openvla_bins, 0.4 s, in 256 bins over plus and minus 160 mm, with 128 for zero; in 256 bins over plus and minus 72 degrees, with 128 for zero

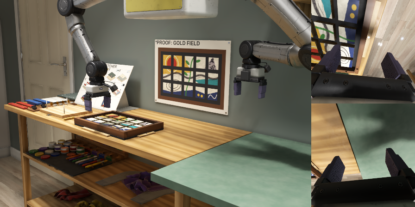R 372 -40 1390, 0 98 19, 72 14 -68, 94. L -266 14 1613, 0 98 20, -70 14 -70, 94. Base. Camera 446, 0 -98 -19

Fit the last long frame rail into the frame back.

done
